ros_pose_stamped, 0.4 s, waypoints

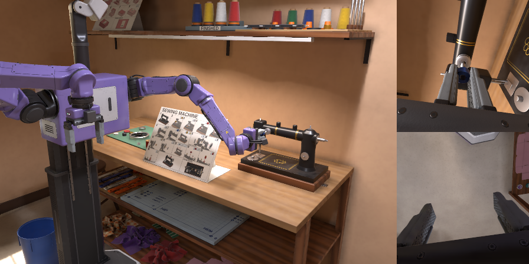R 368 -211 1097, 0 0 -100, 0 100 0, 94. L 609 519 1006, 0 100 0, 0 0 -100, 19. Base. Camera 1287 -773 1445, -60 74 -29, 78 63 1
right_pose: {position: {x: 0.3678, y: -0.2107, z: 1.0971}, orientation: {x: -0.001, y: 1.000, z: 0.000, w: 0.001}}
right_gripper: {position: 0.0940}
left_pose: {position: {x: 0.6088, y: 0.5187, z: 1.0056}, orientation: {x: -0.708, y: 0.001, z: 0.001, w: 0.706}}
left_gripper: {position: 0.0193}
base: {forward: 0.0000, left: 0.0000, turn_left: 0.000}

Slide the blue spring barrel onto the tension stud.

right_pose: {position: {x: 0.3675, y: -0.2108, z: 1.0970}, orientation: {x: -0.001, y: 1.000, z: 0.000, w: 0.001}}
left_pose: {position: {x: 0.6087, y: 0.5234, z: 1.0065}, orientation: {x: -0.708, y: 0.001, z: 0.001, w: 0.706}}
left_gripper: {position: 0.0000}
